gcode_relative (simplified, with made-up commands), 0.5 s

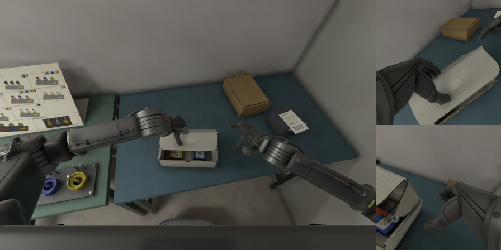R 448 -181 141, 22 41 -89, 97 -4 22, 71, tips 12 -3 105, 18 81 105, 3 81 105, -10 81 102, -23 82 89. L 431 20 178, -15 -26 -95, -98 14 11, 57, tips 12 -5 104, 18 -74 106, 4 -74 105, -10 -74 102, -23 -76 91. Base. Head 0 56. Camera 124 -1 704, 56 0 -83, 0 -100 0

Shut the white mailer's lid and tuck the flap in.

T1 G91 G1 X34.1 Y9.5 Z-3.1 A-3.9 B-0.8 C18.2 S70.5
T2 G91 G1 X0.0 Y0.0 Z0.0 A0.0 B0.0 C0.0 S54.6
